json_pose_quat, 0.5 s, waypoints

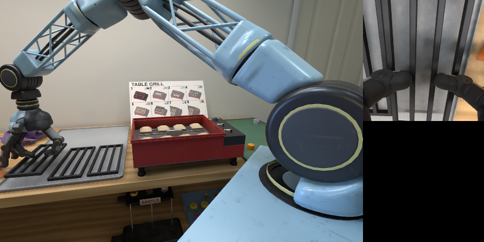R 847 169 46, 1 0 -100, 65 76 1, 29, tips 0 -28 160, 30 95 176, 0 25 161, -30 95 176. Base. Camera 66 360 372, 57 -76 -30, -80 -60 0
{"arm": {"position": [0.847, 0.169, 0.046], "rotation": [0.003, 0.347, 0.938, 0.002], "gripper": 0.029, "thumb": [0.000, -0.028, 0.160], "index": [0.030, 0.095, 0.176], "middle": [0.000, 0.025, 0.161], "ring": [-0.030, 0.095, 0.176]}, "base": [0.000, 0.000, 0.000]}

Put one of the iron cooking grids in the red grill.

{"arm": {"position": [0.796, 0.117, 0.142], "rotation": [0.002, 0.352, 0.936, 0.001], "gripper": 0.015, "thumb": [0.000, -0.008, 0.148], "middle": [0.000, -0.004, 0.144]}, "base": [0.000, 0.000, -0.001]}
